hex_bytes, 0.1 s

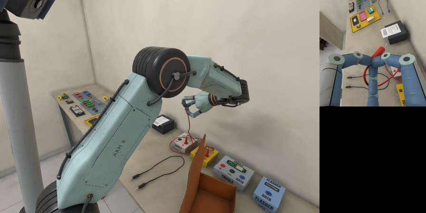R 125 323 676, -61 52 60, 72 68 15, 1, tips 0 -10 132, 5 3 130, -8 6 133. Base. Camera 629, 0 43 90, 100 -1 0

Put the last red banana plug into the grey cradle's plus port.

82385975D7D78568CFFFD800800800800800800800800800800800800
